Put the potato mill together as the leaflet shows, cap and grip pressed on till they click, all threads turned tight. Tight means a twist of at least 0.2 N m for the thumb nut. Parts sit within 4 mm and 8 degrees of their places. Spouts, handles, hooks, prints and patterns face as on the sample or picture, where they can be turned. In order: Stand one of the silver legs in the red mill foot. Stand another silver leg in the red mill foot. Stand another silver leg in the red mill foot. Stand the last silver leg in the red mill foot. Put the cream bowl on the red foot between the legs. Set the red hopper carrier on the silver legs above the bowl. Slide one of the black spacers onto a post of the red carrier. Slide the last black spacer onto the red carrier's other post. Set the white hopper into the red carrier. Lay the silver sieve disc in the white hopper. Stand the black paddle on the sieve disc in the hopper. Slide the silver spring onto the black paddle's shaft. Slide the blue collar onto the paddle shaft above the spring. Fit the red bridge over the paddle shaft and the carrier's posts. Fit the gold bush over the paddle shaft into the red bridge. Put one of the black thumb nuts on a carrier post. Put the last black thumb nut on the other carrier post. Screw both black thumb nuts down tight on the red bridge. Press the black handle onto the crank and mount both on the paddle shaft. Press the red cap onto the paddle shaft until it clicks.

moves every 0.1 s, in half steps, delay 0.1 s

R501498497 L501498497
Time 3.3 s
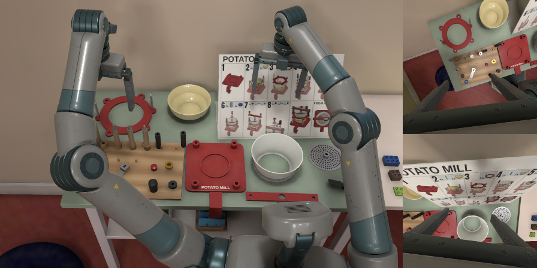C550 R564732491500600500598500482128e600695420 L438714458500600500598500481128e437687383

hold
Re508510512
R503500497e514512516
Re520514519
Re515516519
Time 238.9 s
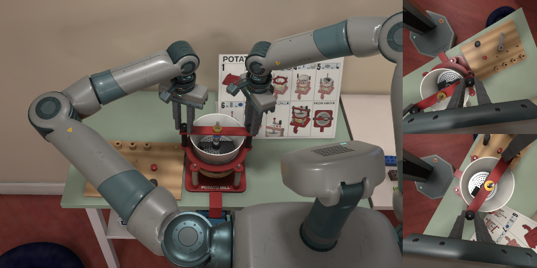C550 R542735454500600500461501592026e608626419 L492736455500600500407500536026e419681414

R502498499501498502509 L503498497500502500509
L503498497500500500500
hold
L503498497500498500500
L503498497500498500509
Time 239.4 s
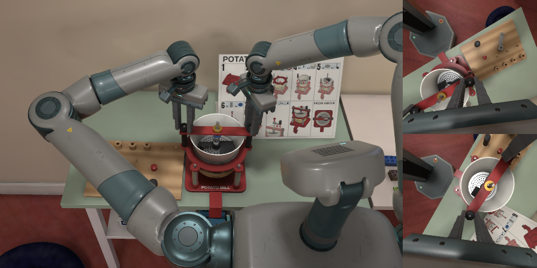C550 R542735454500600500460500592027e608626419 L492736455500600500407500537027e419681414

hold
hold
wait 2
R501498497502500499513 L504498498500500500513
hold
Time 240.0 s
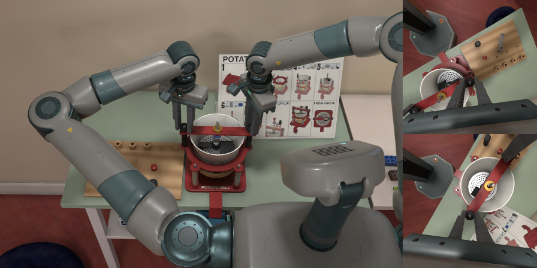C550 R542735454500600500460500592027e608626419 L492736455500600500407500536039e419681414

R501498497
hold
R504486498 L501486497
R504466498 L501466497e504480498
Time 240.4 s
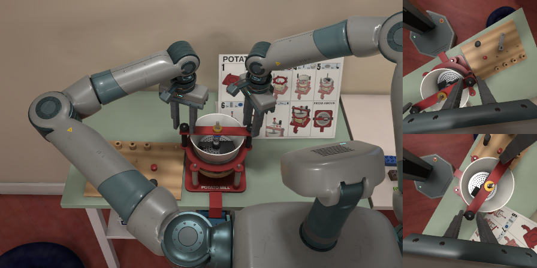C550 R542735454500600500460500592040e608626419 L492736455500600500407500536040e419681414

R518440496 L493446490500492500500
R541418494 L480438476500478500500
R574412493 L466450460500458500503
R601424491 L454476448500436500500
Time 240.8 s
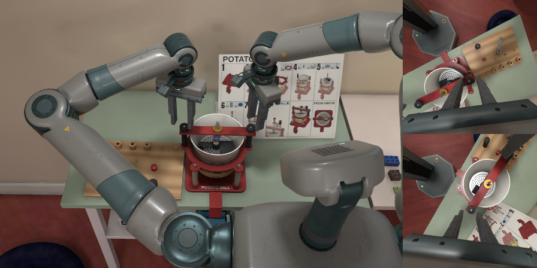C550 R546726454500600501460500592040e611623416 L490728453500600500404500529040e418677413

R623444490 L446508444500416500500
R634466489 L444536440500404500500e449520433
R638484489e627502479 L442558441500400500500e447528427
R637500488e632520486 L442578441498400501500
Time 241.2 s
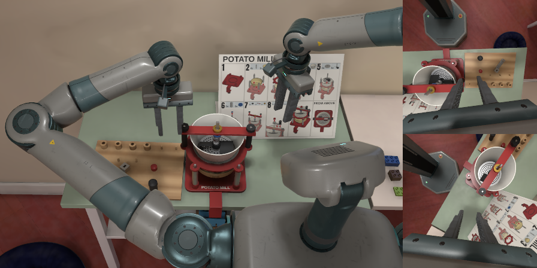C550 R565717453500600501460499592040e629617410 L481729444500600501402500482043e410678403

R623514490e621532495 L446596444498408501500
R595526492e597542506 L452610447498420501500
R561524494e565538512 L459618455500438500500
R531516497 L466624465500458500500
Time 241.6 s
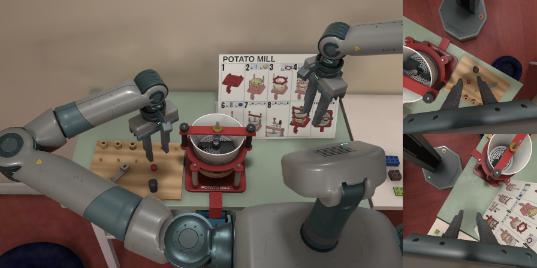C550 R584719451500600501460499592040e650621407 L472746435500600500423500436043e402685390

L477614473500474500500
L488596483
L496566491
L500534496
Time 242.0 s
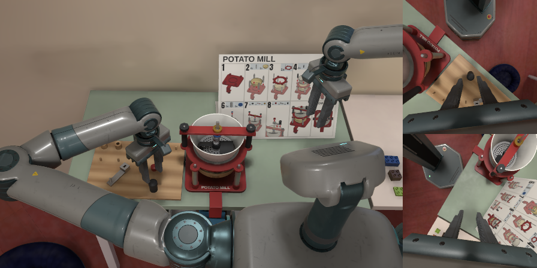C550 R587721451500600500460500592040e655624408 L468765431500600500434500425043e398693383

hold
hold
hold
L499510498
L499524498
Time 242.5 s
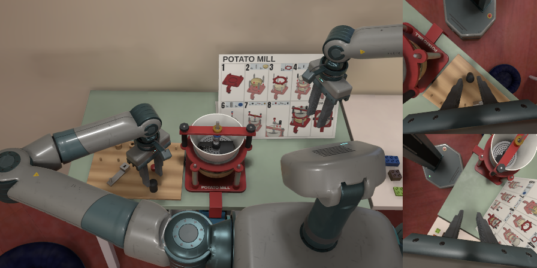C550 R587721451500600500460500592040e655624408 L468768431500600500434500425043e398695383

L499542498
L502550499
L502546499
L502536499
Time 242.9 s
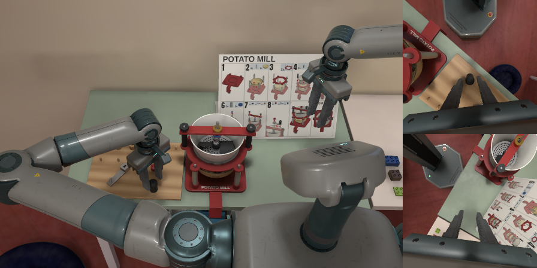C550 R587721451500600500460500592040e655624408 L467774431500600500434500425043e398697383

L501520497
hold
hold
L501498497500498500474
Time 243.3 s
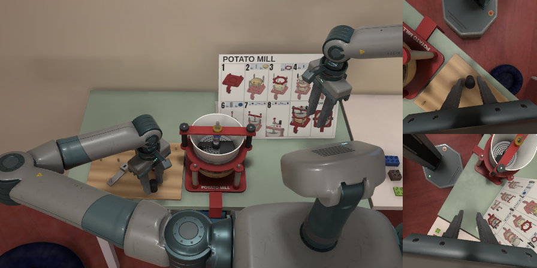C550 R587721451500600500460500592040e655624408 L467779431500600500434500425043e398698383

hold
L502498499
hold
hold
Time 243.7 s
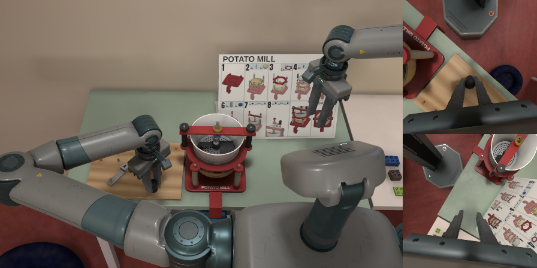C550 R587721451500600500460500592040e655624408 L467779431500600500435500424027e398698383

hold
L497482499
L489468501
L462454504
L432450509500496500500
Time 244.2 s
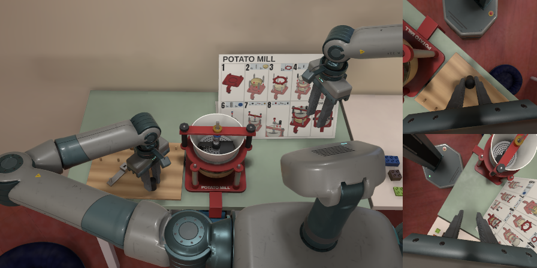C550 R587721451500600500460500592040e655624408 L466776431500600500435500424027e398698383

L403454514500494500500
L384460516500490500500
L376472517501490502500
L379482518501490502500
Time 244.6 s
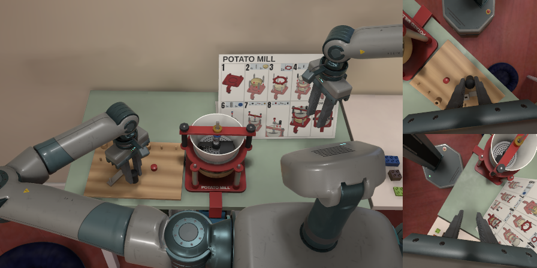C550 R587721451500600500460500592040e655624408 L450769434501600500438500422027e394697372

L401498515
L427510509
L459510506501498502500
L481506502
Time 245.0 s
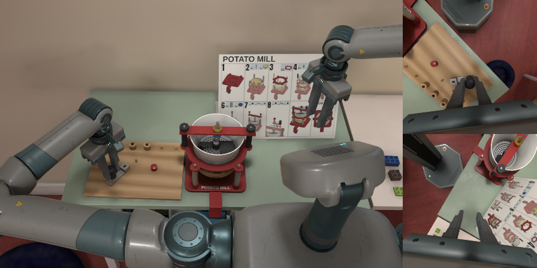C550 R587721451500600500460500592040e655624408 L434769437501600500440500420027e392697363

hold
hold
hold
L501500497
L501504497
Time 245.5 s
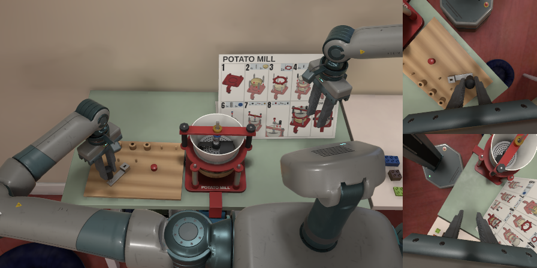C550 R587721451500600500460500592040e655624408 L432769437500600500441500419027e392698362

L501506497
L501508497
L502508499
L502510499
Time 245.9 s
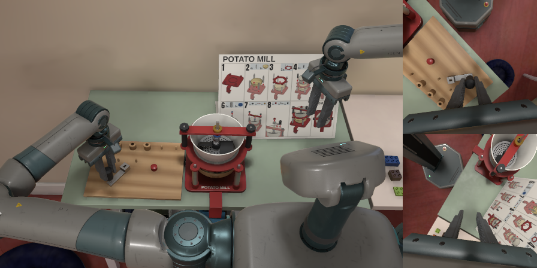C550 R587721451500600500460500592040e655624408 L432771437500600500441500419027e392698362

L502510499
L502510499
L501510497
L501510497
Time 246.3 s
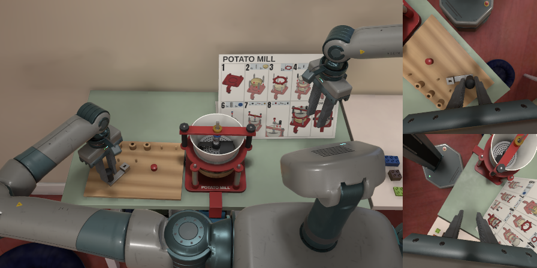C550 R587721451500600500460500592040e655624408 L432773437500600500441500419027e392698362

L501510497
L502510499
L502508499
L502508499
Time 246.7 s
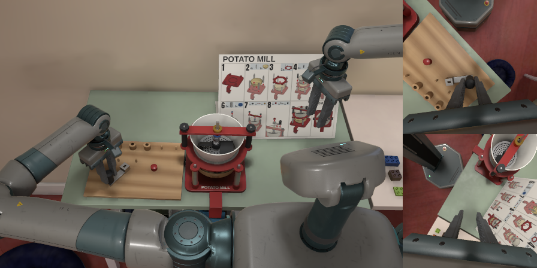C550 R587721451500600500460500592040e655624408 L432775437500600500441500419027e392698362

L501508497
hold
hold
hold
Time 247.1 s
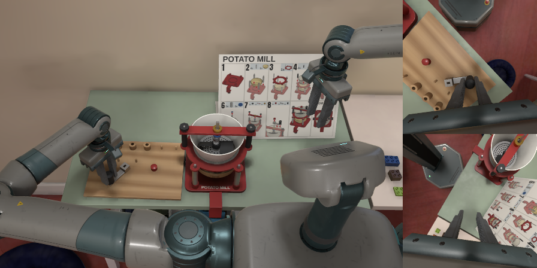C550 R587721451500600500460500592040e655624408 L432777437500600500441500419027e392699362

L504500498
L504504498
L504508498
L501510497
L501514497
L501516497
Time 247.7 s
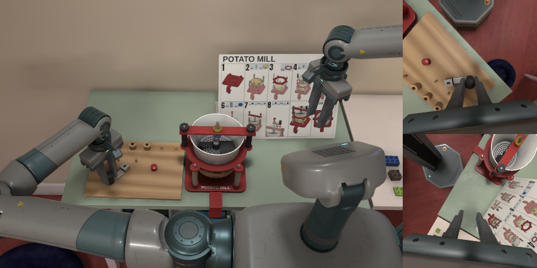C550 R587721451500600500460500592040e655624408 L432777437500600500441500419027e392699363

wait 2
L501520497
L501522497
L501526497
L501528497
hold
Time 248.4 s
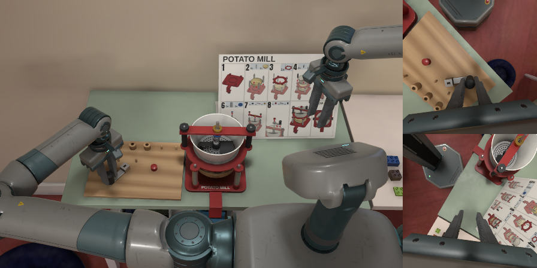C550 R587721451500600500460500592040e654624409 L432777437500600500441500419027e392699363

hold
L501532497
L501536497
hold
hold
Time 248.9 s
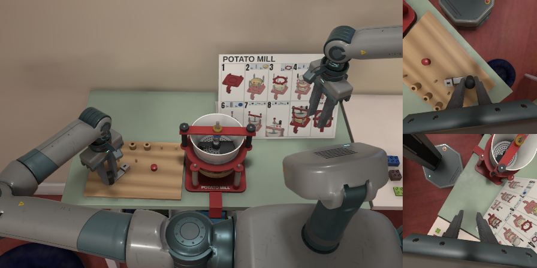C550 R587721451500600501460500592040e654624409 L432777437500600500441500419027e392699363

R498500501
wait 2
L501526497
L501518497
L501512497
L501504497
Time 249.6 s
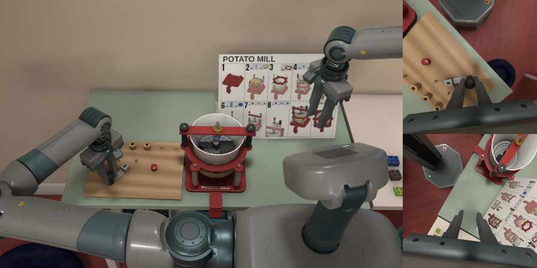C550 R587721451500600500460500592040e654624409 L432777437500600500441500419027e392699363

L501500497
L501498497
hold
hold
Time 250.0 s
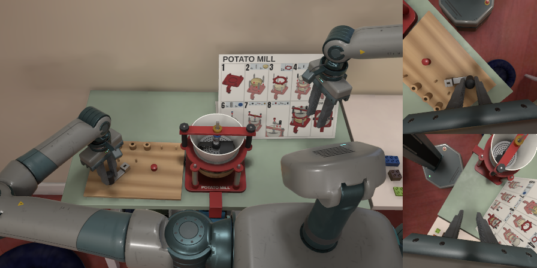C550 R587721451500600500460500592040e655624408 L432777437500600500441500419027e392699363

hold
L503478497
L505454498
L513422500500496500500
Re495502504 L526398504500492500500e503478516
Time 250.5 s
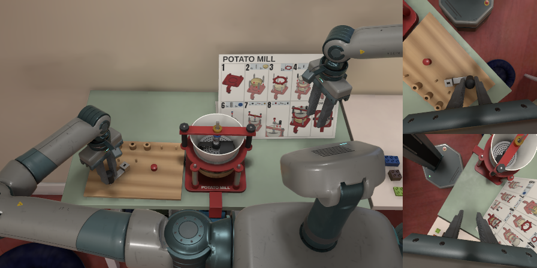C550 R587721451500600500460500592040e655624408 L432774437500600500441500419027e392699362

L545386506500484500500
L559380508500478500500
L575384510500468500500
L585394512500460500500
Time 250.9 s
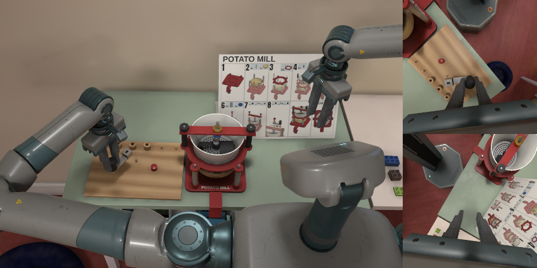C550 R587721451500600500460500592040e655624408 L438757438500600500447500415027e393695366

L596404513500450500500
L603410514500440500500
L609418516499432498500e541444594
L613424516499426498500
